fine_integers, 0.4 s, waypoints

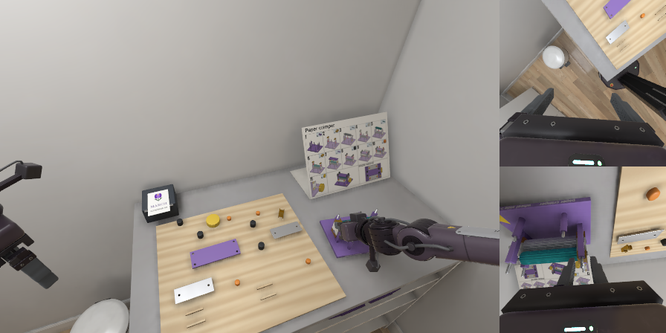R 478 -467 106, 68 -13 -72, 18 98 -1, 29. L 453 270 351, 0 0 -100, -71 -70 0, 110. Base. Camera 137 -29 740, 73 -25 -64, -32 -95 0
47790,-46689,10641,2063,23644,-922,2863,45349,26995,35091,28927,-12166,-58,11000,0,0,0

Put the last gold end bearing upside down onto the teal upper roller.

48704,-45978,16118,4732,24063,-1041,2863,45229,27002,35132,28929,-12169,-48,11000,-2,-2,0
